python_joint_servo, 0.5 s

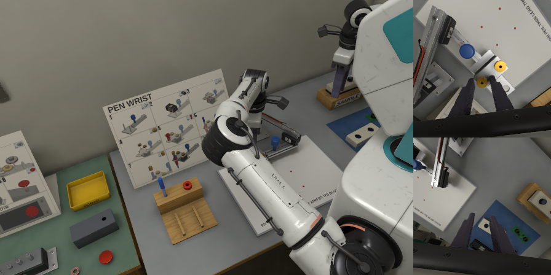R joints 141 68 -121 114 -67 98 33, 369 -334 218, 0 0 -100, 18 -98 0, 36. L joints 110 -2 -112 71 117 -77 100, 484 -42 105, 0 1 -100, -58 81 1, 36. Torso joints 306. Base. Camera 32 523 888, 54 -44 -71, -69 -72 -8
right.servo_j([2.459, 1.186, -2.115, 1.997, -1.168, 1.717, 0.574])
right.gripper.move(0.036)
left.servo_j([1.912, -0.027, -1.963, 1.232, 2.037, -1.342, 1.754])
left.gripper.move(0.036)
torso.move(0.306)
base.move(0.000, 0.000, 0.000)

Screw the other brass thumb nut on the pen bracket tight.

right.servo_j([2.458, 1.187, -2.115, 1.998, -1.169, 1.716, 0.574])
left.servo_j([1.986, -0.061, -2.081, 1.234, 2.170, -1.264, 2.750])
